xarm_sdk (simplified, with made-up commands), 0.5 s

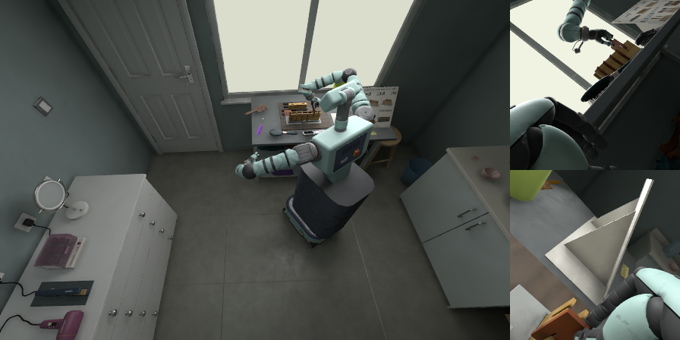R 483 -252 907, -3 -3 -100, -57 -82 4, 0, tips 13 30 105, 14 43 105, 5 38 53. L 463 296 706, 35 -60 -71, -24 68 -69, 18, tips 13 -24 105, 18 -55 105, 3 -55 106. Base. Camera -398 812 1996, 49 -28 -82, -54 -84 -4
right.set_servo_cartesian([483.3, -251.5, 906.7, 177.4, 0.4, -35.0])
right.set_gripper_position(0)
right.move_thumb(12.7, 30.0, 104.9)
right.move_index(14.0, 42.8, 105.4)
right.move_middle(5.4, 37.5, 52.9)
left.set_servo_cartesian([462.7, 295.6, 705.9, -135.8, 5.5, -155.3])
left.set_gripper_position(192)
left.move_thumb(12.9, -23.9, 104.7)
left.move_index(17.5, -54.7, 105.4)
left.move_middle(2.9, -54.8, 105.7)
base.move(0.0, 0.0, 0.0)

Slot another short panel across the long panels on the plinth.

right.set_servo_cartesian([482.6, -250.9, 887.2, 177.4, 0.4, -35.0])
right.move_thumb(13.7, 39.6, 102.1)
right.move_index(15.0, 36.6, 103.3)
right.move_middle(5.5, 37.6, 52.8)
left.set_gripper_position(193)
left.move_thumb(12.8, -24.2, 104.6)
left.move_index(17.6, -55.3, 105.2)
left.move_middle(2.9, -54.7, 105.7)
base.move(0.0, -0.2, 0.0)
